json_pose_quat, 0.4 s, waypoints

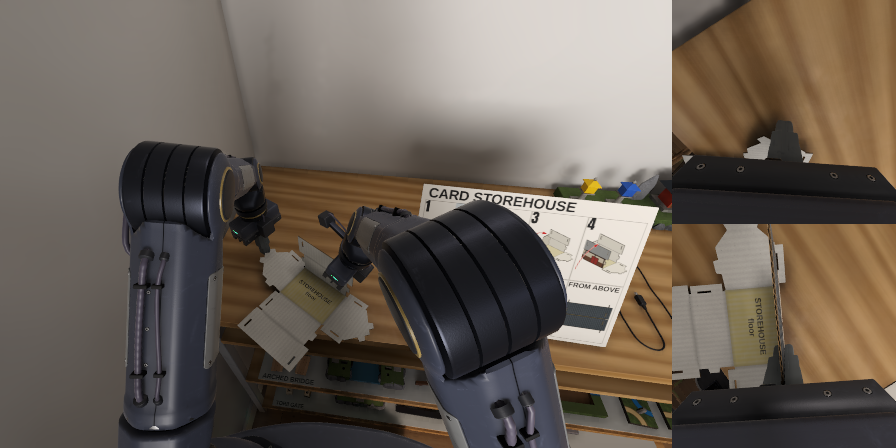R 454 47 62, 20 27 -94, 85 -53 3, 2. L 531 241 44, -3 -5 -100, 85 -53 0, 0. Base. Camera 53 9 653, 69 7 -72, 11 -99 0
{"right": {"position": [0.454, 0.047, 0.062], "rotation": [0.071, -0.860, -0.482, -0.155], "gripper": 0.002}, "left": {"position": [0.531, 0.241, 0.044], "rotation": [0.016, 0.873, 0.486, -0.026], "gripper": 0.000}, "base": [0.000, 0.000, 0.000]}

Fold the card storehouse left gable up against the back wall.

{"right": {"position": [0.455, 0.049, 0.059], "rotation": [0.064, -0.862, -0.482, -0.139], "gripper": 0.000}, "left": {"position": [0.516, 0.218, 0.075], "rotation": [0.067, 0.866, 0.482, -0.118]}}
